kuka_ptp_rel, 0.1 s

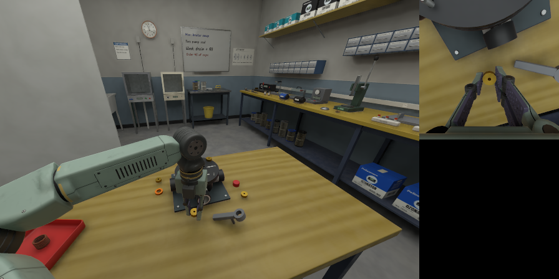R joints -43 110 70 123 62 94 -50, 556 -152 57, 0 0 -100, -56 -83 0, 24. Torso joints 566. Base. Camera 238 -43 468, 80 -42 -43, -46 -89 0

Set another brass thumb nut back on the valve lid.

PTP_REL {A1 0.14, A2 0.86, A3 -1.25, A4 -2.04, A5 -1.18, A6 1.39, A7 -10.09}
GRIP(19.1)
